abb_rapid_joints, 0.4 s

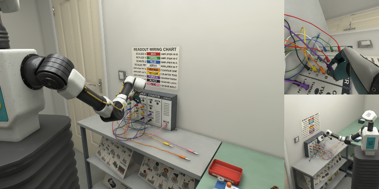R joints 38 21 75 39 -68 -77, 659 -361 194, 52 -31 -80, 51 86 0, 2, tips 15 34 125, 16 58 126, 7 45 63, -10 43 56, -22 42 51. Torso joints 421. Base. Camera -531 -563 595, 95 14 -28, 14 -99 -2
MoveAbsJ [38.1,20.7,75.0,39.4,-68.0,-77.5], vmax, fine, tool0;
g_MoveTo 2.4;
Set_thumb [14.7,34.3,124.5];
Set_index [16.0,58.4,125.9];
Set_middle [6.7,45.1,63.1];
Set_ring [-9.8,42.6,55.9];
Set_little [-21.7,41.6,51.2];
Set_torso [420.6];
Set_base [0.0,0.0,0.0];

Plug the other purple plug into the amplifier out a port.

MoveAbsJ [45.1,20.2,65.3,39.9,-71.7,-77.1], vmax, fine, tool0;
g_MoveTo 0.3;
Set_thumb [15.7,43.0,122.2];
Set_index [17.0,50.4,122.9];
Set_middle [6.6,45.2,63.3];
Set_ring [-10.2,42.3,56.1];
Set_little [-21.3,41.4,51.4];
